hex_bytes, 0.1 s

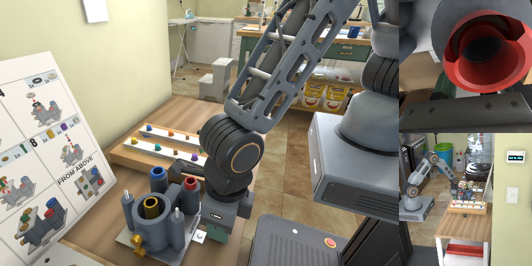R 48 363 246, 0 100 0, 36 -1 93, 35. Base. Camera 380, 1 54 84, 100 -2 0

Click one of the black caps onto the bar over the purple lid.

8027F9800800800800FFF800800800
